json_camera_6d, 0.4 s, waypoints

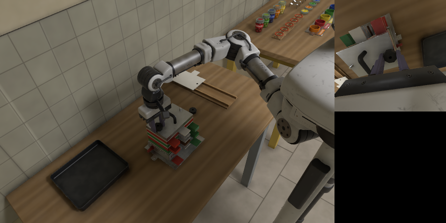R -35 55 940, 8 71 70, -75 51 -43, 32. Base. Camera 856, -7 -71 -70
{"arm": {"position": [-0.035, 0.055, 0.940], "rotation": [0.657, 0.493, -0.570, -0.749, 0.506, -0.426], "gripper": 0.032}, "base": [0.000, 0.000, 0.000]}

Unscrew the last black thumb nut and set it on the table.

{"arm": {"position": [-0.035, 0.056, 0.940], "rotation": [0.994, -0.108, 0.007, 0.080, 0.696, -0.714], "gripper": 0.022}, "base": [0.000, 0.000, 0.000]}
